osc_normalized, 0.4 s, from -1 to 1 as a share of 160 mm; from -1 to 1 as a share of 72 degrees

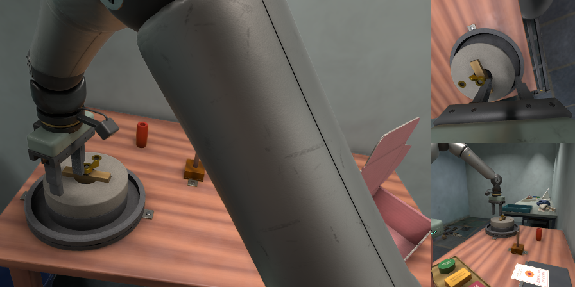R 403 408 918, 0 0 -100, -97 24 0, 52. Camera -54 196 1363, 82 -7 -56, 4 -98 18

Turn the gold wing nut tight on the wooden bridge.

[0.193, -0.036, -0.004, -0.004, -0.001, 0.084, 0.06]
